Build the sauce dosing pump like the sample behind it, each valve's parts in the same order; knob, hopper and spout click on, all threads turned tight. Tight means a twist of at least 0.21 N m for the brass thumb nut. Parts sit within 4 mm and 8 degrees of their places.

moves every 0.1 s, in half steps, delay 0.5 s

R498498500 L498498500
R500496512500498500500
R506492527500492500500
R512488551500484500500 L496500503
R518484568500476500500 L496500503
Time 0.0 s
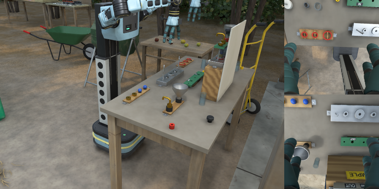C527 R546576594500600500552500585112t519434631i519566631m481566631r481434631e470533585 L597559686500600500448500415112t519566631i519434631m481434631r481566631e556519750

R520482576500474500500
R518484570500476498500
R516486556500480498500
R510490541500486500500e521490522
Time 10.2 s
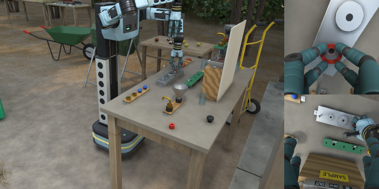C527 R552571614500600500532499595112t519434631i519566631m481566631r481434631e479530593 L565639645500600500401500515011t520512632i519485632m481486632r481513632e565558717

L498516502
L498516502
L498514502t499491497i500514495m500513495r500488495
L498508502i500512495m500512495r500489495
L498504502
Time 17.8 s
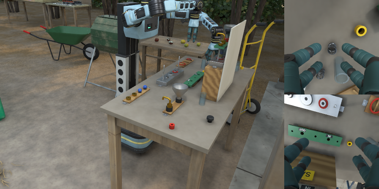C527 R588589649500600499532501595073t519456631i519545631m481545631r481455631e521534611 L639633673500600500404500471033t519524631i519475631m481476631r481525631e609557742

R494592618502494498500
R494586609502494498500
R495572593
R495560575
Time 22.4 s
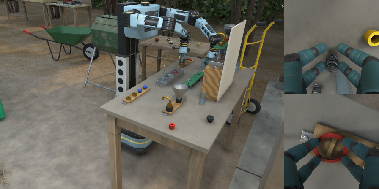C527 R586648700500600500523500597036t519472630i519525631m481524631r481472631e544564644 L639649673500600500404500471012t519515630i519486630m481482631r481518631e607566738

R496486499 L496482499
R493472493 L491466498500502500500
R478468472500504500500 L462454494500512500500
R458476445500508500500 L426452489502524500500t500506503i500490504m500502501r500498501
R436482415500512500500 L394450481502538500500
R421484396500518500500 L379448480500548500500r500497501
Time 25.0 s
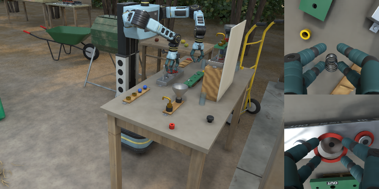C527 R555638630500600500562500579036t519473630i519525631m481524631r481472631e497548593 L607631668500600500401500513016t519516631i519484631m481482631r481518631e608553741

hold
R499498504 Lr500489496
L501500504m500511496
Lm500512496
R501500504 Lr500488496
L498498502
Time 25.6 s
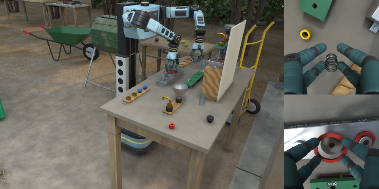C527 R555638630500600500562500579036t519473630i519525631m481524631r481472631e497549593 L607631668500600500401500513016t519516631i519484631m481482631r481518631e608553741

hold
Lm500513496r500487496
R498504500
R496512501 Lr500487495
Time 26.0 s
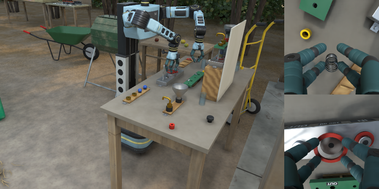C527 R555638630500600500562500579036t519473630i519525631m481524631r481472631e497548593 L607631668500600500401500513016t519516631i519484631m481482631r481518631e608553741

R496518503 Lm500514496
R496518503 Lr500486495
R498516502 Lm500514495
R498516502
R498516502 Lm500515494r500486495
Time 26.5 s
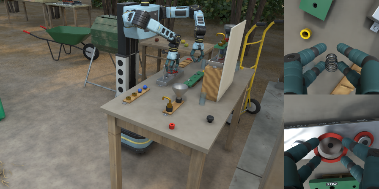C527 R555639630500600500562500579036t519473630i519525631m481524631r481472631e498549593 L607631668500600500401500513016t519516631i519484631m481483631r481518632e608553741

R498514502
Lm500515494r500485495
hold
Lm500515494r500485494
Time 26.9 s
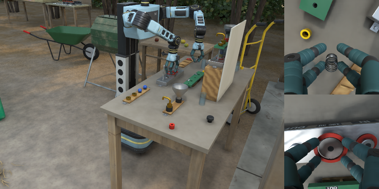C527 R555642630500600500562500579036t519473630i519525631m481524631r481472631e499550593 L607631668500600500401500513016t519516631i519484631m481482632r481517631e608553741

Lr500484494
Lm500516494
hold
Rt500506499i500488497m500488497r500514497
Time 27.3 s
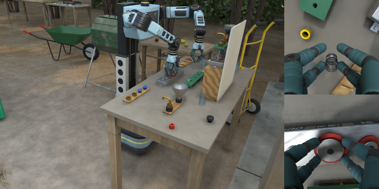C527 R555644630500600500562500579036t519473630i519525631m481524631r481472631e500551594 L607631668500600500401500513016t519516631i519484631m481483632r481517631e608553741

Rt500501500i500496499m500497499r500506499 Lm500516493r500483493
Rt500495501i500506500m500506500r500497500
Rt499493501i500509500m500510500r500494500
Ri500511500m500511500r500493500 Lm500517493
Ri500506500m500506500 Lr500482493
Rr500498500
R498500500
hold
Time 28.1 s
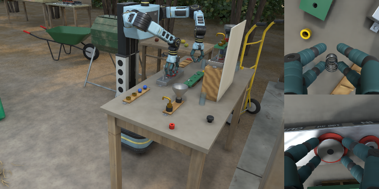C527 R555644630500600500562500579039t519471631i519526631m481526631r481472631e500551594 L607631668500600500401500513016t519516631i519484631m481483631r481517631e608553741

Lm500518493
R498490502 Lr500481492
R498474502
R501466485500502500500t500505500i500495500m500495500r500505500 L493498493500502500500
R505470454500506500500 L481494477500504498500
R510476418500512500500t500505500i500495500m500495500r500505500 L466488452500508498500m500519492
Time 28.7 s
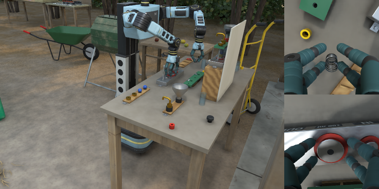C527 R555644630500600500562500579052t518466631i519534631m481534631r481466631e499551594 L607631668500600500401500513016t519516631i519484631m481483631r481517631e608553741

R514480389500516500500t500506500i500495500m500495500r500505500e461496490 L449482431500512500500r500480492
R501478375500526500500i500495500m500495500r500505500e451510488 L429476413500518500500
R473478371500540500500t500503499i500495499m500495499r500505499e428512486 L409472404500522500500
R438480386498554500500t500507498i500489498m500490498r500511498 L388468411500528500500
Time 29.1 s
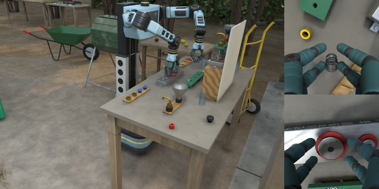C527 R555641630500600500562500579050t518467631i519533631m481533631r481467631e498550593 L607631668500600500401500513016t519516631i519484631m481483631r481517631e608553741

R406484409498566500500t500501500i500499500m500499500r500501500 L370466427498530500500
R388486431498576500500e372530502 L363476451498530500500m500520492r500479491
R380490443498582500500 L370496472498526500500
R378490445498586502500 L393522487498520500500
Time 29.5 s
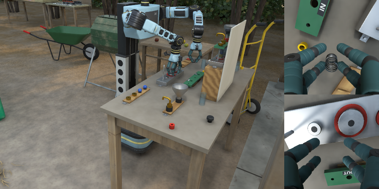C527 R557637613500600501569500573037t518474632i519527631m481527631r481473631e491550591 L599628657500600500402500520016t519516631i519484631m481483631r481517631e605553730

R378490445498590502500 L427546495498516500500
R383490449498590502500 L461556500500510500500
R392492453498586502500 L484550501500506500500m500521491r500478491
R406492460498574502500 L495536503
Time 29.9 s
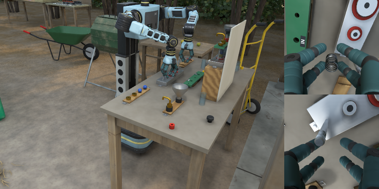C527 R543634595501600501591499542030t518477631i519523631m481523631r481477631e471553590 L578623642500600500407500537016t519516631i519484631m481483631r481517631e596552715

R421494465498564502500 L501522504
R442496475500548502500 L501510504r500478490
R462504485500532502500
R478508494500518500500e488512511 L500500502
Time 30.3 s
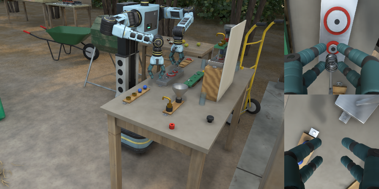C527 R522633584501600501600499490032t518476631i519524631m481524631r481476631e448560596 L563629640501600500411500546016t519516631i519484631m481483631r481517631e591555709

R489508498498508500500 Lm500522491
R496504501 Lr500477490
hold
R501500504
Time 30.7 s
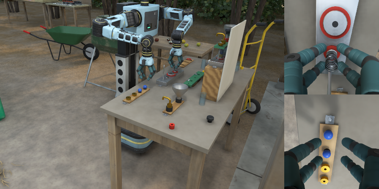C527 R507632577500600500587500451032t518476631i519524631m481524631r481475631e436563603 L562635640500600500412500547016t519516631i519484631m481483631r481517631e590557708

hold
Lm500523490
hold
R499510504 L499504504
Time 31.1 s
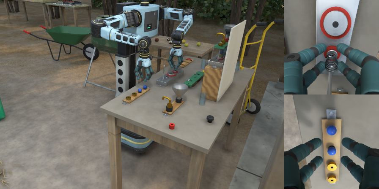C527 R505633576500600500583500445032t518476631i519524631m481524631r481475631e435565604 L563635640500600500412500547016t519516631i519484631m481483631r481517631e590558708

R501530504 L499514506
R501552504 L499520506r500476489
R503566504 L499518506m500524490
R501566504 L499510504
R501554504 L498504502m500524489
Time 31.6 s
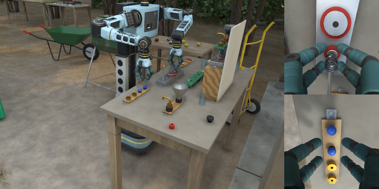C527 R505634576500600500583500445032t518476631i519524631m481524631r481475631e435565604 L563635640500600500412500547016t519516631i519484631m481483631r481517631e590558708

R498536502
R499520504
R498508502
Lm500525489
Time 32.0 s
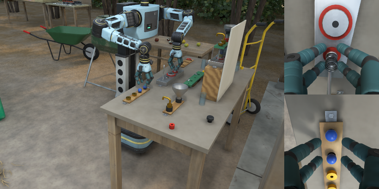C527 R505643576500600500583501445032t518476631i519524631m481524631r481475631e437564603 L563638641500600500412500547016t519516631i519484631m481483631r481517631e590559708

R500500502 Lr500475489
hold
Rt500505500i500495500m500495500r500505500 Lm500525488
Lr500475488
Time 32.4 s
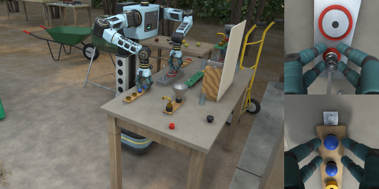C527 R505650577500600500583500445032t518476631i519524631m481524631r481475631e439564601 L562638641500600500412500547016t519516631i519484631m481483631r481517631e590559708

Rt500506500i500495500r500505500
Rt500505500i500495500m500495500r500505500
Rt500502499i500498499m500499499r500502499 Lm500526488
Rt500504498i500493498m500494498r500506498 Lr500474488
Rt500507497i500488496m500490497r500510496
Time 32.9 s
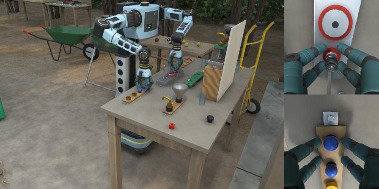C527 R505650577500600500583500445031t518477631i519524631m481524631r481476631e440563601 L562638641500600500412500547016t519516631i519484631m481483631r481517631e590559708

Rt500508497i500487495m500489496r500511496
Rt500508497i500486495m500491497r500509497
Rt500509497 Lm500526487
hold
